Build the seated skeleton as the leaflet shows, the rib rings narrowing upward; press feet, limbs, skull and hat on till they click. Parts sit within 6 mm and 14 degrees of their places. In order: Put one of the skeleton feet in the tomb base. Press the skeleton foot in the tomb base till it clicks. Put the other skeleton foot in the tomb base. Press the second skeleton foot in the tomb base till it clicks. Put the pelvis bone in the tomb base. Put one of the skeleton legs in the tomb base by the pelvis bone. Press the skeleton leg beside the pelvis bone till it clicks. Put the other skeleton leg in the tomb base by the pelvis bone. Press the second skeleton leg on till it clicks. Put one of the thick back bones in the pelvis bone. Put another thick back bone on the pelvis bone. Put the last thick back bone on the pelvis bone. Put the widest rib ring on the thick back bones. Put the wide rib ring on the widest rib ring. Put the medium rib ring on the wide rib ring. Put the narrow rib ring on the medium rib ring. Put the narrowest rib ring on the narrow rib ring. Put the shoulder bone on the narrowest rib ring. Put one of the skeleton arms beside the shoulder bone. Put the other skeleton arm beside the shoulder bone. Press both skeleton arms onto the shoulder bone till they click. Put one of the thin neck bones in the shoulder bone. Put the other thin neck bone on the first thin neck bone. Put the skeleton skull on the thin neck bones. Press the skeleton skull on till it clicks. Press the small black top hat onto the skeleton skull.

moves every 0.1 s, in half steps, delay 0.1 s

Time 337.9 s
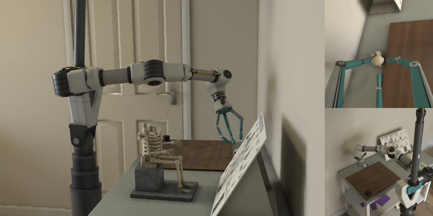C509 R580601651523585452424546545056t500465699i530518699m470517699e489519639

hold
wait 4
R497498503
hold
R496500501
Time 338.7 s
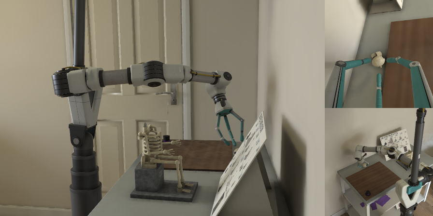C509 R580602650524584452424547545056t500465699i530518699m470517699e489520639

hold
hold
hold
R502512496499500501500
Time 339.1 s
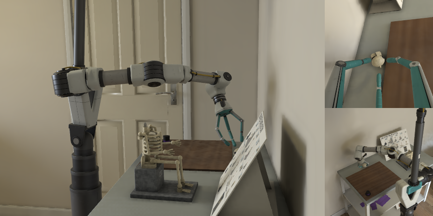C509 R580602650524584452424547545056t500465699i530518699m470517699e489520638

R506528489
R510538484
R510536481
R508532482499500499500
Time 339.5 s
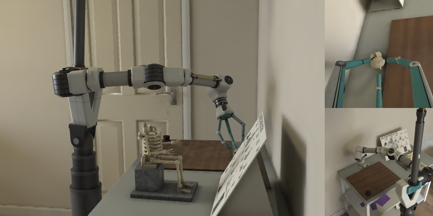C509 R582608647523584451424547545056t500465699i530518699m470517699e489524640

R507528483
R504520489
hold
hold
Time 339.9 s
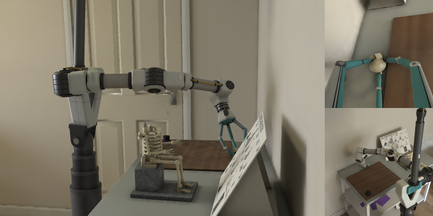C509 R583612645524584451424548545056t500465699i530518699m471517699e489527640

hold
R497498503
Rt500502500i499499500m502499500
Rt500504500i497498500m504498500
Rt500504500
Rt500504500i497498500m503498500
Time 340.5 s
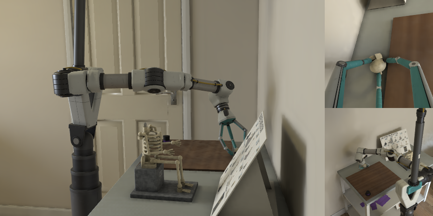C509 R583612645524584451424548545050t500468699i528516699m473516699e489527639

Rt500504500i497498500m503498500
Rt500504500i497498500m503498500
Rt500499500i497498500m503498500
Rt500501500i501500500m500500501
Rt500505499i495497499m505497499
Rt500510498i490494497m510494497
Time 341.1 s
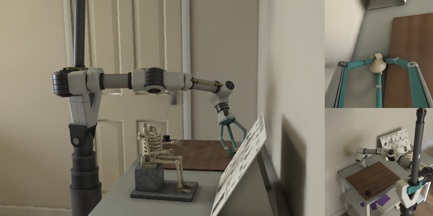C509 R583612645524584451424548545044t500471699i525514699m476514700e489527639

Rt500512497i486492496m514491495
hold
hold
R497470503
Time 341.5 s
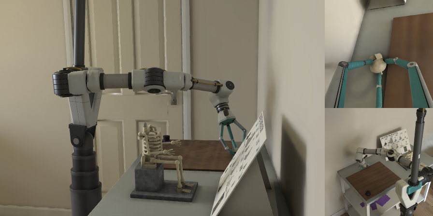C509 R583612645524584451424548545041t500473699i524514699m478514699e489527639

R496442501499498501500
R490406495495490507500
R478390484490480516500
R457396463487468525500
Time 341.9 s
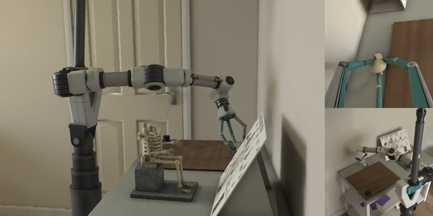C509 R583604645524584451423547543041t500473699i524514699m478514699e489522638

R434414441482460531500
R418430423482454537500
R410438416482450540500
R407440416482448543500
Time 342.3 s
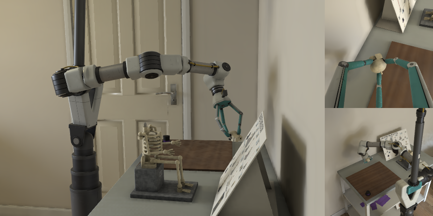C509 R573589636521583448409536520041t500473699i524514699m478514699e485508624

R407442416480446544500e453438411
R409442418480446547500e447438419
R410442419480444547500e445444423
R410442419480444550500
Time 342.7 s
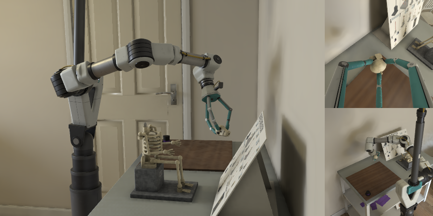C509 R556577618517581444402508482041t500473699i524514699m478514699e474494603

R409444421481444551500
R409444418483444553500
R409442418484444554500
R409440418484442554500
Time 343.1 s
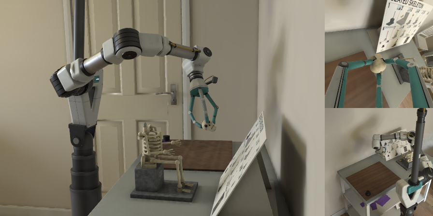C509 R542569605514580441413481454041t500473699i524514699m478514699e466488593

R410440419485444556500
R412442418485444556500i487494496
R412444418485446556500
R410442416487446554500e411476445
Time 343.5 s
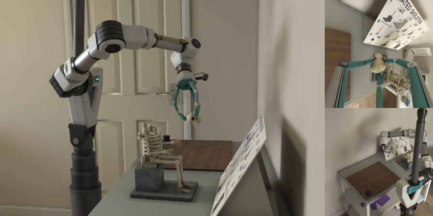C509 R526559590509578438445452432040t500473699i523514699m478514699e452482581

R410442419490448555500e408478448
R409442418490450555500e405482450
R410442419491450553500
R410442419491452553500
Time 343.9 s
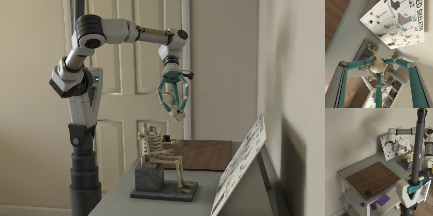C509 R510550575505576435487436425040t500473699i523514699m477514699e436477572

R410444419491456550500
R413454422493460546500
R421468428495464542500
R444498451497472532500
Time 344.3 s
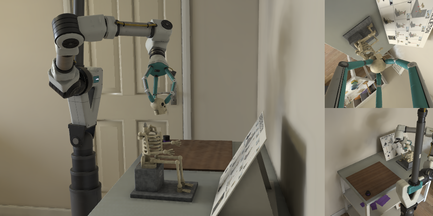C509 R495540560501573432527434430040t500473699i523514699m477514699e418478563

R469520474497482524500
R489526494
hold
R498502504
